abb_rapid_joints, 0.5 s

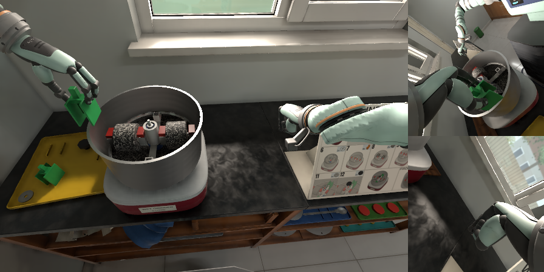R joints 84 90 -81 134 59 -70 92, 491 -267 198, 23 -13 -96, 96 16 21, 0, tips 18 36 68, 15 37 103, 5 36 63. L joints 89 78 -55 95 160 -99 -18, 472 222 340, 0 1 -100, 2 100 1, 27, tips 13 -19 104, 17 -58 105, 3 -59 105. Torso joints 223. Base. Camera 155 -7 564, 66 -7 -75, -8 -100 1
T_ROB_R: MoveAbsJ [84.3,89.9,-81.3,134.3,58.5,-70.2,92.4], vmax, fine, tool0;
T_ROB_R: g_MoveTo 0.0;
T_ROB_R: Set_thumb [17.9,36.4,67.6];
T_ROB_R: Set_index [15.4,36.7,103.4];
T_ROB_R: Set_middle [4.9,36.2,62.7];
T_ROB_L: MoveAbsJ [88.8,77.9,-55.1,95.0,159.8,-98.9,-18.3], vmax, fine, tool0;
T_ROB_L: g_MoveTo 27.0;
T_ROB_L: Set_thumb [12.7,-18.7,104.3];
T_ROB_L: Set_index [17.5,-58.0,105.3];
T_ROB_L: Set_middle [3.0,-58.7,104.8];
Set_torso [223.0];
Set_base [0.0,0.0,0.0];

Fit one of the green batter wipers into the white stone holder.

T_ROB_R: MoveAbsJ [84.3,89.8,-81.3,134.2,58.5,-70.2,92.4], vmax, fine, tool0;
T_ROB_R: Set_thumb [18.0,37.0,67.3];
T_ROB_R: Set_index [15.0,38.7,103.7];
T_ROB_R: Set_middle [4.9,36.2,62.6];
T_ROB_L: MoveAbsJ [86.4,72.0,-55.5,116.3,141.6,-78.7,-5.3], vmax, fine, tool0;
T_ROB_L: g_MoveTo 12.2;
T_ROB_L: Set_thumb [13.6,-34.9,100.1];
T_ROB_L: Set_index [17.0,-46.2,102.3];
T_ROB_L: Set_middle [3.3,-53.2,103.1];
Set_base [0.2,-0.1,0.0];
